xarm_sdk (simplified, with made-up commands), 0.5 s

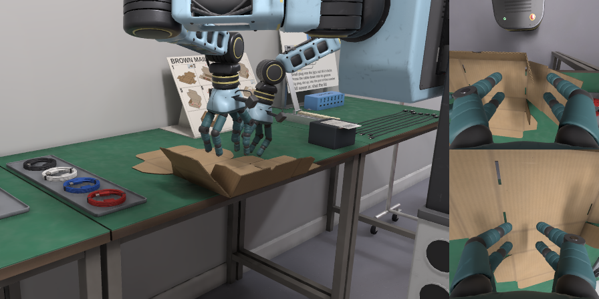R 501 -90 58, 9 23 -97, 4 97 24, 37, tips 18 -26 131, 19 27 131, -19 28 132, -19 -28 131. L 394 112 132, 1 -10 -100, 3 99 -10, 69, tips 18 43 131, 19 -42 131, -19 -42 131, -19 42 131. Base. Camera -353 907 426, 66 -70 -27, -72 -69 3
right.set_servo_cartesian([501.1, -90.3, 58.2, 166.2, 4.4, 176.4])
right.set_gripper_position(280)
right.move_thumb(18.2, -26.1, 131.0)
right.move_index(18.6, 26.9, 131.1)
right.move_middle(-18.6, 27.5, 131.5)
right.move_ring(-18.6, -28.1, 131.2)
left.set_servo_cartesian([394.4, 112.4, 132.2, -174.4, 0.8, 178.2])
left.set_gripper_position(524)
left.move_thumb(18.3, 42.9, 131.3)
left.move_index(18.6, -42.3, 131.1)
left.move_middle(-18.6, -41.7, 130.9)
left.move_ring(-18.6, 41.7, 131.2)
base.move(0.0, 0.0, 0.0)

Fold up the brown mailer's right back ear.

right.set_servo_cartesian([547.6, -183.5, 57.2, 146.7, 7.2, 172.9])
right.set_gripper_position(255)
right.move_thumb(18.2, -25.1, 131.0)
right.move_index(18.6, 24.9, 131.1)
right.move_middle(-18.6, 25.5, 131.5)
right.move_ring(-18.6, -25.1, 131.2)
left.set_servo_cartesian([414.2, 31.1, 37.8, -180.1, -1.5, 178.0])
left.set_gripper_position(537)
left.move_thumb(18.3, 43.3, 131.3)
left.move_index(18.6, -43.4, 131.0)
left.move_middle(-18.6, -42.8, 130.9)
left.move_ring(-18.6, 42.6, 131.5)
base.move(0.0, 0.1, 0.0)
